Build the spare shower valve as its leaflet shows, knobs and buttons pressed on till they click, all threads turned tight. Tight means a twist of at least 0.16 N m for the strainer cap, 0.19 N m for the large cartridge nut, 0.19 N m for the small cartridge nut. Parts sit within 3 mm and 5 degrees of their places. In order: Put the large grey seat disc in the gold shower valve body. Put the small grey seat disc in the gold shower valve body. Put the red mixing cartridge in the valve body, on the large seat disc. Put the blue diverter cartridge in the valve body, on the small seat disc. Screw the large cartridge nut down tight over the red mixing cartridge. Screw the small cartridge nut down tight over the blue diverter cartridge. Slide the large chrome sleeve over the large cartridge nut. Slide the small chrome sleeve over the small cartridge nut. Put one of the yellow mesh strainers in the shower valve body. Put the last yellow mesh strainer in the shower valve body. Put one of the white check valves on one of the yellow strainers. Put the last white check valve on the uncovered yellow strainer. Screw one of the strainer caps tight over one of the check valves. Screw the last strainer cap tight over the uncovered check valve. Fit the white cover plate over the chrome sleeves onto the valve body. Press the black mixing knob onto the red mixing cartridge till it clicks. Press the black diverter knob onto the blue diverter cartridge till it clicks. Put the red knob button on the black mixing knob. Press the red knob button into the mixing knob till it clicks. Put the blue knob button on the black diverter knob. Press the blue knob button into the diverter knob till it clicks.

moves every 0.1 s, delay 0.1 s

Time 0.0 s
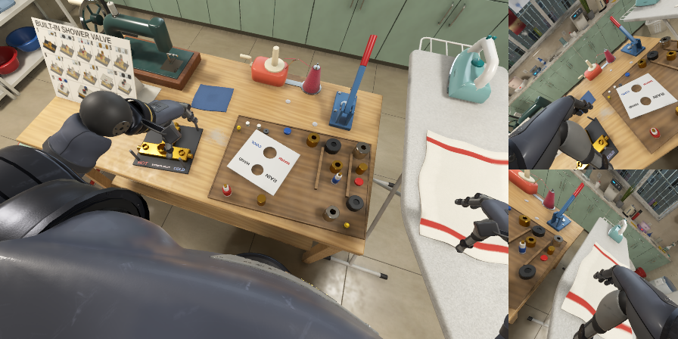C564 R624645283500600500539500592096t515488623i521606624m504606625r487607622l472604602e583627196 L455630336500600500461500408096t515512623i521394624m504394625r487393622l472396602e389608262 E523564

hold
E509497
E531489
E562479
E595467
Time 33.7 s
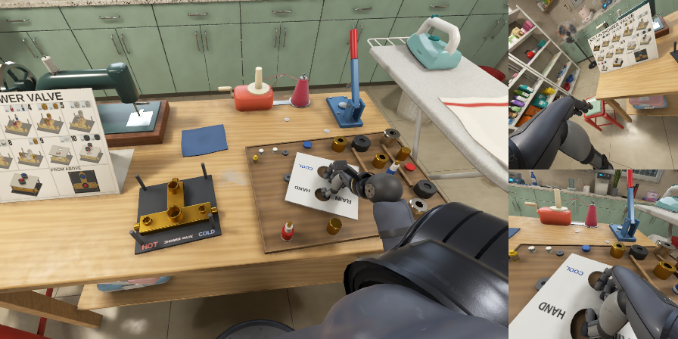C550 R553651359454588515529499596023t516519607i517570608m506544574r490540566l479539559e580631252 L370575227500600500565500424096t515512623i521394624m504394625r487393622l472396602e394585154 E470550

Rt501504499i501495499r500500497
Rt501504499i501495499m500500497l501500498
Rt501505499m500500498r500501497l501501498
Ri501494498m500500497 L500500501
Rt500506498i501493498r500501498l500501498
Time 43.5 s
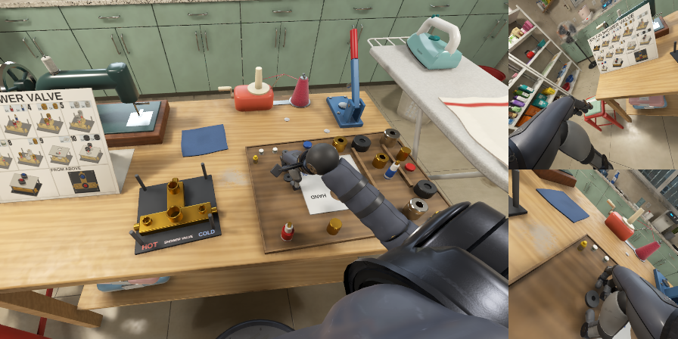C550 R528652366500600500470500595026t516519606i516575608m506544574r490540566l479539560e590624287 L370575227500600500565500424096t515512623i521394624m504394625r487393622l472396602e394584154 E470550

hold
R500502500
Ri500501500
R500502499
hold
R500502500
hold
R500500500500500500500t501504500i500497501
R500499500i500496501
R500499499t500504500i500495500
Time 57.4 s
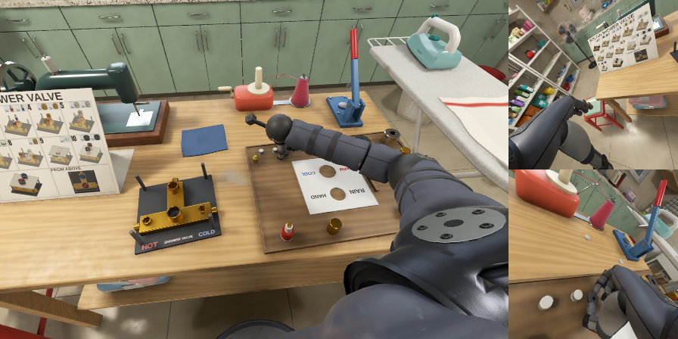C550 R528652392500600500554500584009t518529606i518563608m506544567r490542559l478540554e583600327 L370575227500600500565500424096t515512623i521394624m504394625r487393622l472396602e394584154 E470550

Re504477511
Re502477511
Re501478510
Re499479510
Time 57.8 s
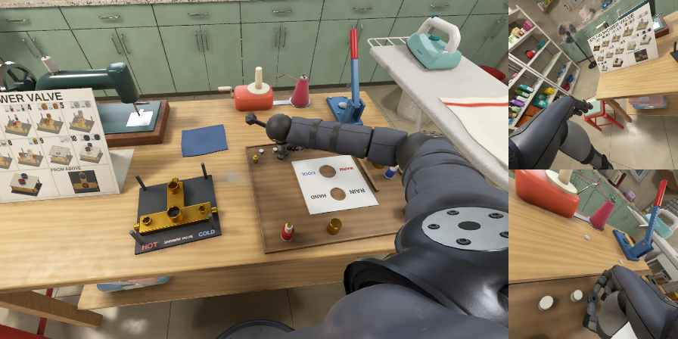C550 R528652392500600500554500584009t517529607i518563608m506544567r490542560l478540555e584589332 L370575227500600500565500424096t515512623i521394624m504394625r487393622l472396602e394585154 E470550

Re499479509
Re498479509
Re498478508
Re496480508
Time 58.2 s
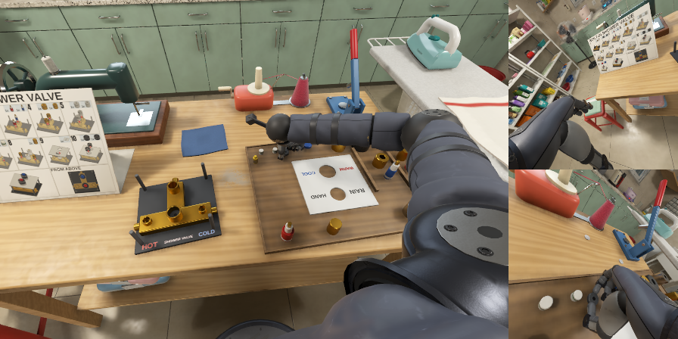C550 R528652392500600500554500584009t517529607i518563608m506544567r490542560l478540555e584580336 L370575227500600500565500424096t515512623i521394624m504394625r487393622l472396602e394584154 E470550

Re494480508
Re494481507
R500501500e493479507
Re492478507
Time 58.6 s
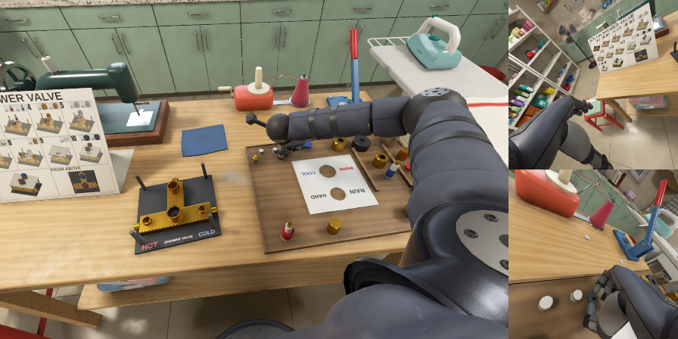C550 R528652392500600500554500584009t517529607i518563608m506544567r490542560l478540555e582571339 L370575227500600500565500424096t515512623i521394624m504394625r487393622l472396602e394584154 E470550

R500496500
R500490500e500489501
R500485500
R500483500
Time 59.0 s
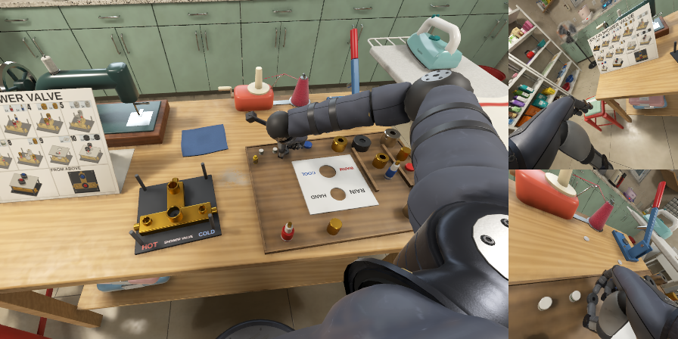C550 R528649392500600500553500585009t517529607i518562608m506544567r490542560l478540555e580564341 L370575227500600500565500424096t515512623i521394624m504394625r487393622l472396602e394585154 E470550

R491482495
R478480489
R466481484
R459485480e472494511
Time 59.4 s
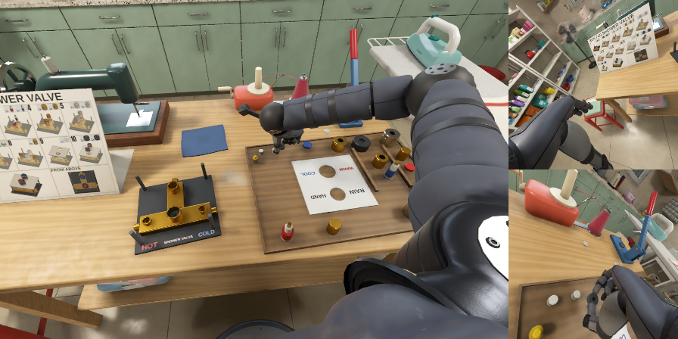C550 R522641389500600500554500584009t517529607i518562608m506544567r490542560l478540555e579562341 L370575227500600500565500424096t515512623i521394624m504394625r487393622l472396602e394585154 E470550

R456487479
R456488479
R456489478
R457489478e462495507
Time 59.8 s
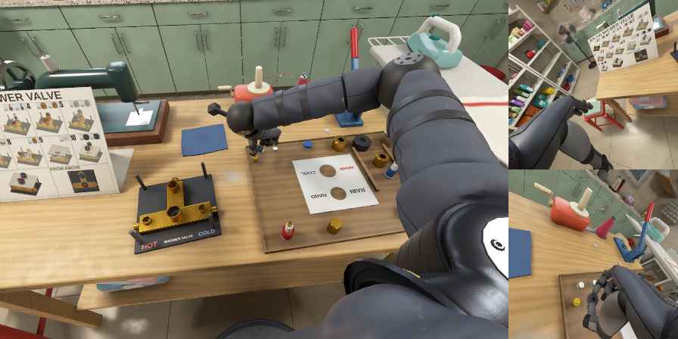C550 R503635380500600500554500584009t517529607i518562608m506544567r490542560l478540555e567559346 L370574227500600500565500424096t515512623i521394624m504394625r487393622l472396602e394584154 E470550

R456489478e459490506
R456489479
R456492479
R456494478
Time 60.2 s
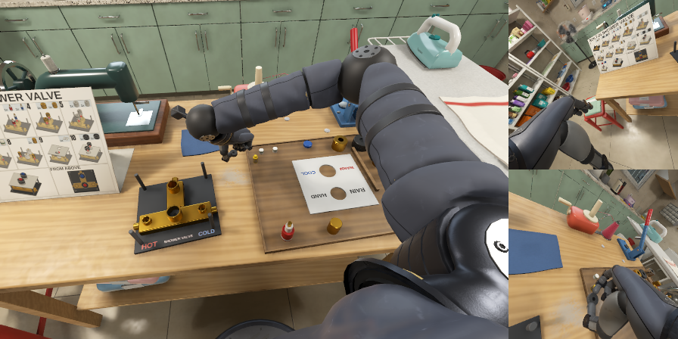C550 R486630372500600500554500584009t517529607i518562608m506544567r490542560l478540555e549557348 L370575227500600500565500424096t515512623i521394624m504394625r487393622l472396602e394584154 E470550

R456498478e456502496
R455499478e454503493 Le502499499
R455501478e456506490
R456505478e456507487
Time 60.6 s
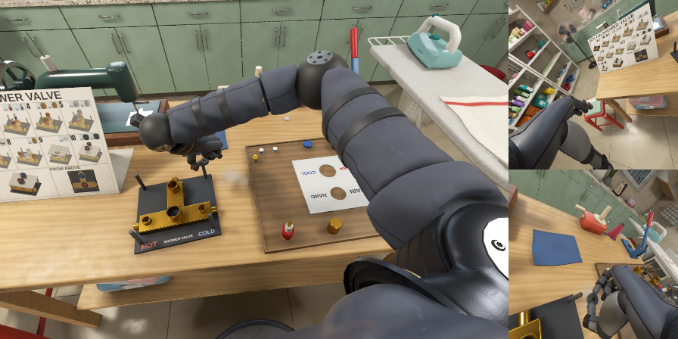C550 R464629361500600500554500584009t517529607i518562608m506544567r490542560l478540555e530559346 L370575227500600500565500424096t515512623i521394624m504394625r487393622l472396602e394585154 E470550

R460510480
R466514483
R474514487t500502498
R482511491i501496498m500500499r500500499l501501499
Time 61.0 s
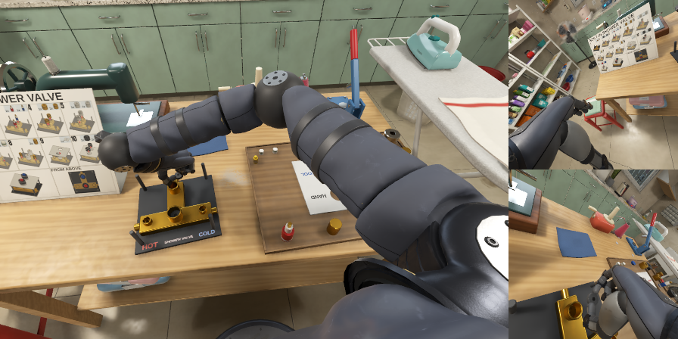C550 R448635353500600500554500584009t517529607i518562608m506544567r490542560l478540555e512564340 L370575227500600500565500424096t515512623i521394624m504394625r487393622l472396602e395585154 E470550

R490506495t500501498i501497498
Rm500500501
Rt500501499l500500501
Ri500497499r500500501
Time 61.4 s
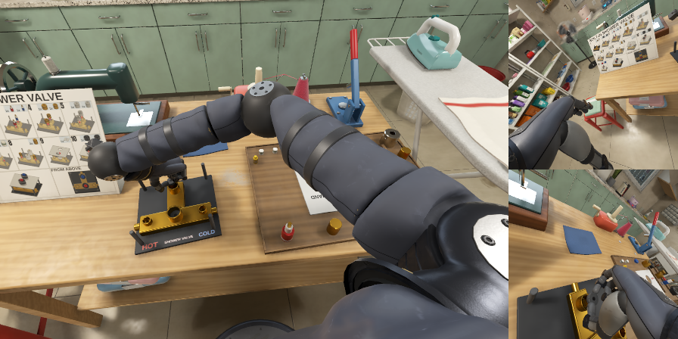C550 R444637351500600500554500584009t517529606i518563608m506544567r490542560l479541554e507567337 L370575227500600500565500424096t515512623i521394624m504394625r487393622l472396602e395585154 E470550

hold
hold
R500505500
R500509500
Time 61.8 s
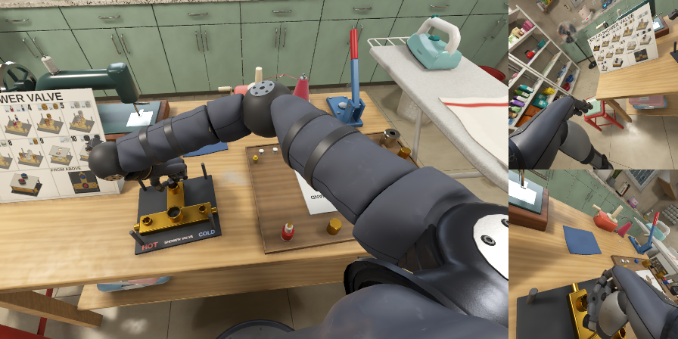C550 R444637351500600500553500585009t518529607i518562608m506544568r490542560l478541555e507567337 L370575227500600500565500424096t515512623i521394624m504394625r487393622l472396602e395585154 E470550

R500510500
R500508500
hold
R500501499
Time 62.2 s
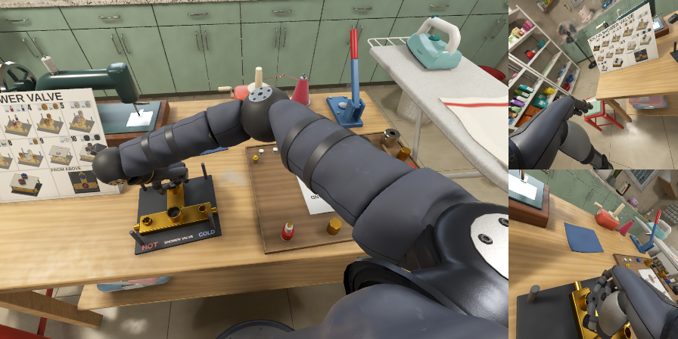C550 R444641351500600500553500584009t518529607i518562608m506544568r490542560l478541555e507569337 L370575227500600500565500424096t515512623i521394624m504394625r487393622l472396602e395585154 E470550

hold
hold
hold
Rt500501499i500498499
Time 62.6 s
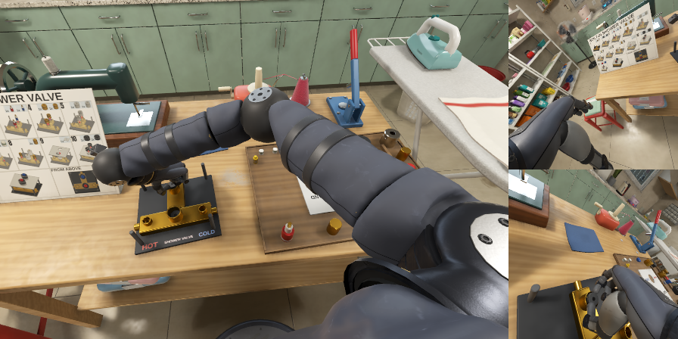C550 R444641351500600500553500584009t518529607i518562608m506544568r490542560l478541555e507569336 L370575227500600500565500424096t515512623i521394624m504394625r487393622l472396602e395585154 E470550

Rt500499500i500499500
Rt500498500i500502500
Rt500497500i500503500
Rt499496500i499505500
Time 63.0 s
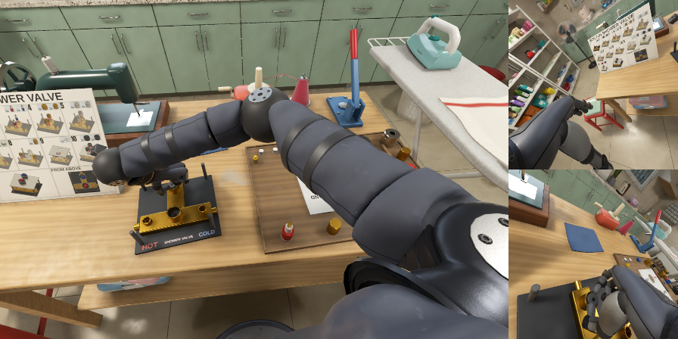C550 R444641351500600500553500585011t518528607i518563608m506544568r490542560l478541555e507569336 L370575227500600500565500424096t515512623i521394624m504394625r487393622l472396602e395585154 E470550

Ri499506500m500500502r500499501l500499501
Ri499504500m500499504r500499503l500500502
Ri500502500m500499504r500498503l500500502
Rm500500503r500499503l500500502
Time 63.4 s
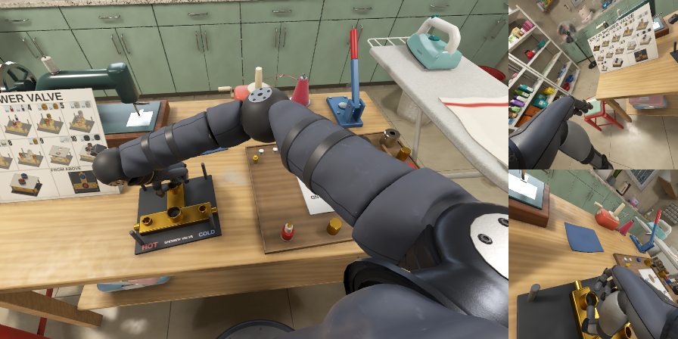C550 R444641351500600500553500585018t517524607i517569608m506543571r490541562l478540556e507569336 L370575227500600500565500424096t515512623i521394624m504394625r487393622l472396602e395585154 E470550

Rm500500502
Rr500500502l500500501
Rm500500501l500500501
Rl501499502
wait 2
R500483500e500489502
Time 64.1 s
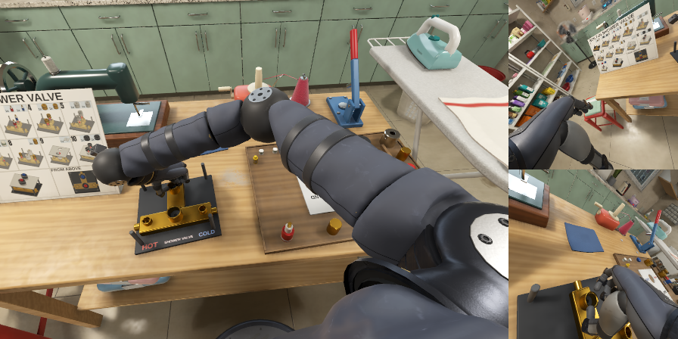C550 R444641351500600500553500585018t517524607i517569608m506543574r490540566l479539560e507569336 L370575227500600500565500424096t515512623i521394624m504394625r487393622l472396602e395585154 E470550

R500469500e502480504
R501476500
hold
hold
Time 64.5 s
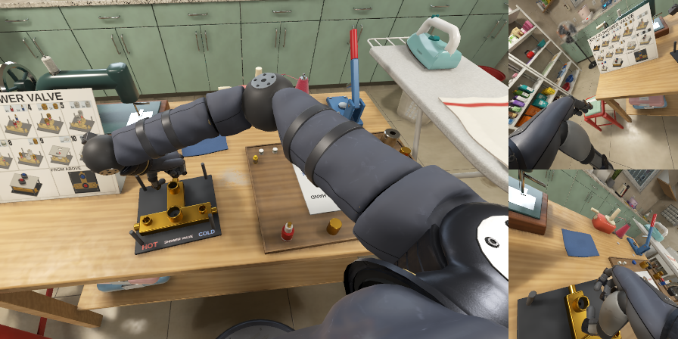C550 R444632351500600500553500585018t517524607i517569608m506543574r490540566l479539560e507563338 L370575227500600500565500424096t515512623i521394624m504394625r487393622l472396602e394584154 E470550

hold
R500500500
hold
Rt501498504i500504506m500500505
Rt501489513i500515515m499504522
Rt500476517i501528516m499525542
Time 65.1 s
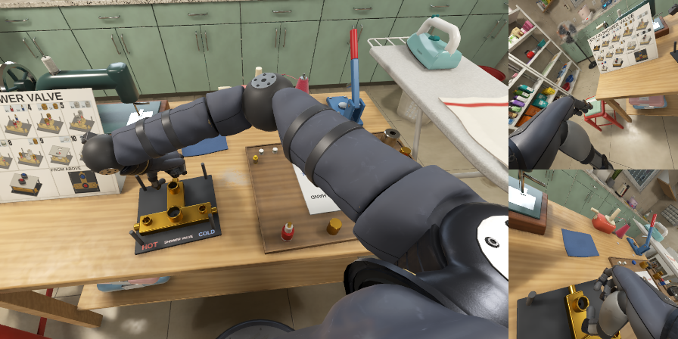C550 R444632351500600500553500585019t517523608i517571610m506543575r490540566l479539560e507563338 L370575227500600500565500424096t515512623i521394624m504394625r487393622l472396602e394584154 E470550

Rt498469511i504529508m500549542
Rt499477503i505516501m501549526
Rt498489499i505507499m501535507
Rt499495499m501519501
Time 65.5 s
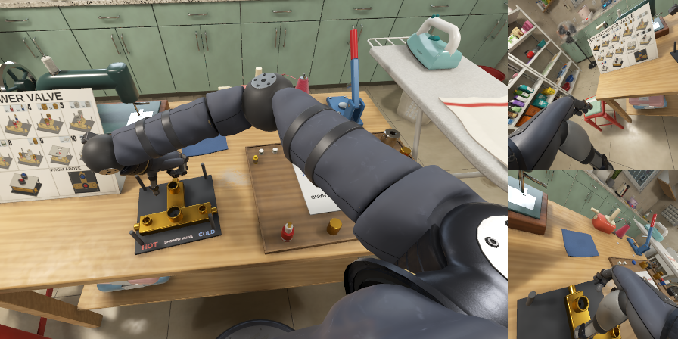C550 R444632351500600500553500585088t516492624i520603625m505587625r490540566l479539560e507563338 L370575227500600500565500424096t515512623i521394624m504394625r487393622l472396602e394584154 E470550

hold
hold
hold
R501500500500492500500t500508501i501489501m500492499
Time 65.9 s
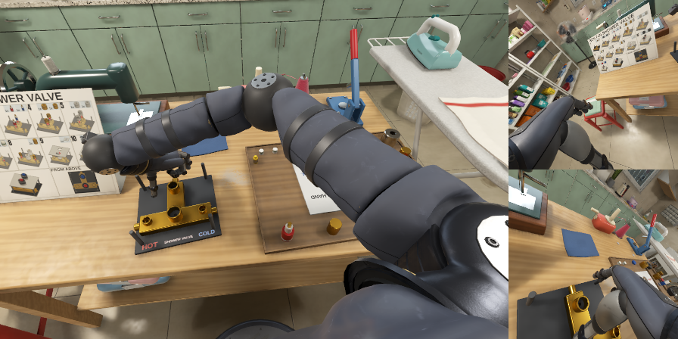C550 R444632351500600500553500585096t515488623i523606624m506606626r490540566l479539560e507563338 L370575227500600500565500424096t515512623i521394624m504394625r487393622l472396602e394584154 E470550

R501500500500485500500t500512501i500485501m500489499
R502499499500482500500t500514501i500487500m500488500
R503499499500481500500t500513500i500489500m500487500
R503499499500481500500t500513500i500488500m500487500
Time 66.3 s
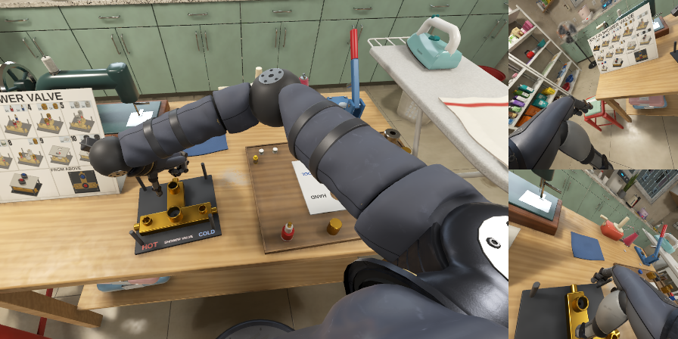C550 R444632350500600500537500593079t515499624i523591625m506595625r490540566l479539560e511562340 L370575227500600500565500424096t515512623i521394624m504394625r487393622l472396602e394584154 E470550

R503499499500481500500t500513500i500488500m500488500e516492507
R504499498500481500500t500512500i500490500m500488500
R505499498500481500500t500503500i500499500m500499500
R506499498500482500500i500498500m500498500
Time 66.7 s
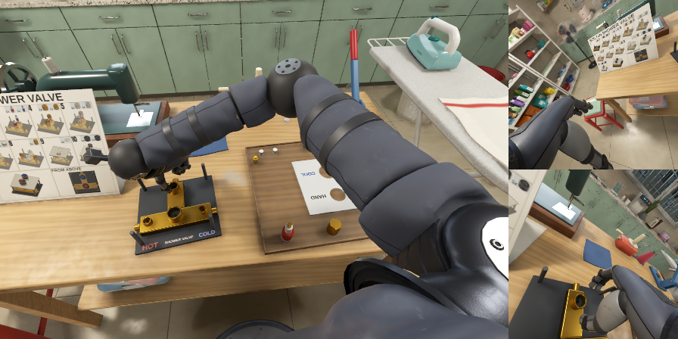C550 R445632350500600500513500599051t515513624i523578625m506581625r490540566l479539560e518560343 L370576227500600500565500424096t515512623i521394624m504394625r487393622l472396602e395585154 E470550

R506499498500482500500t500499500e520492507
R507499497499481500500t500505500i500496500m500496500r500501499l500500499e521492506
R507498497499481500500t500503500i500499500r500501500l500499500e521494505
R508498497500481501500t500503500i500498500m500499500l500499500e523494505
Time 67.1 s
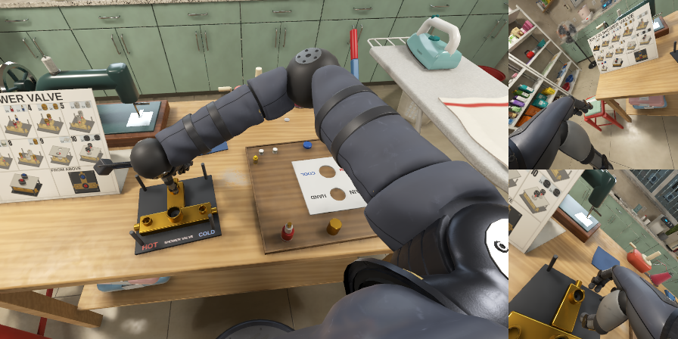C550 R448632349500600500481500598044t515516624i523575625m506577625r490540566l479539559e527557345 L370576227500600500565499424096t515512623i521394624m504394625r487393622l472396602e395585154 E470550

R509499496500482501500t500507499i500497499m500497499r500500498l500501498e522493504
R510497496500482500500t500501500i500501500m500499500r500500501l500501500e522494503
R511498496500481500500i500502500e526497503
R511497496500481500500e525494502
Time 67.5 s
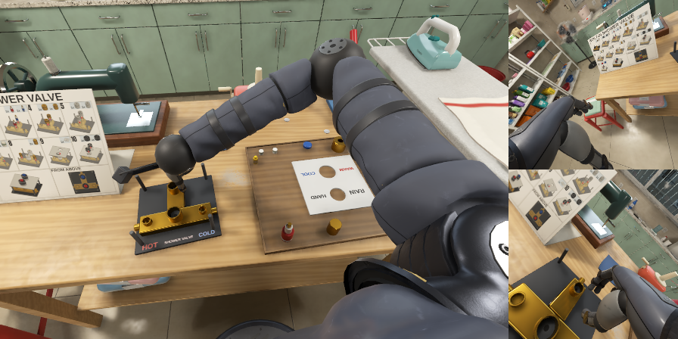C550 R452630347500600500454500589036t516522624i523572625m506574625r491540565l479539558e536553347 L370575227500600500565500424096t515512623i521394624m504394625r487393622l472396602e394584154 E470550

R513497495500481500500
R514498494499481500500
R514497494499482500500
R515497495500482500500
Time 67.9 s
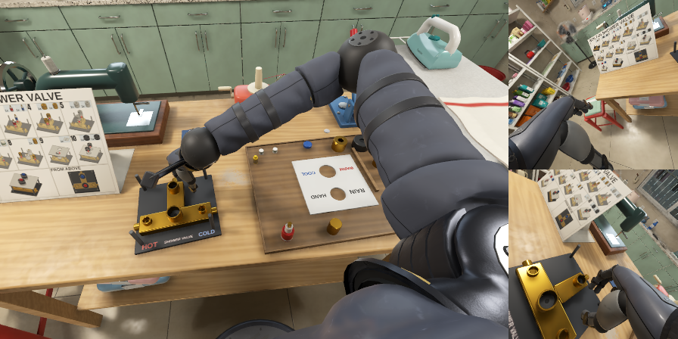C550 R457629345500600500430500572040t515520624i523575625m506574625r490541566l479539559e548551348 L370575227500600500565500424096t515512623i521394624m504394625r487393622l472396602e394584154 E470550

R517497494500481500500
R518496493499481500500e526490496
R519496493500481500500e524488495
R519497492500481500500e524489495
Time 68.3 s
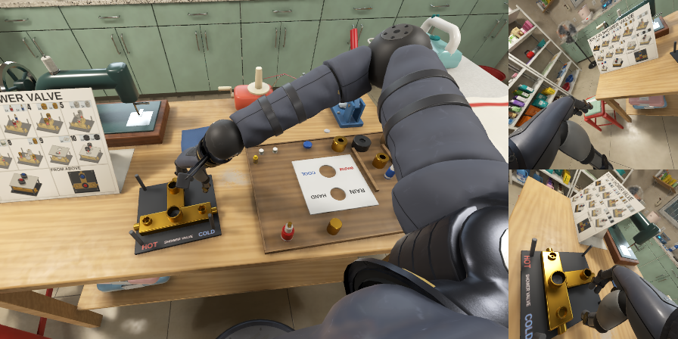C550 R464628342500600500413500550040t515520624i523575625m506574625r490541566l479539559e559548347 L370575227500600500565500424096t515512623i521394624m504394625r487393622l472396602e394584154 E470550

R520498491499482500500
R522498491499482500500e527496493
R524499491500481500500e529504492
R525499490500481500500e529507491
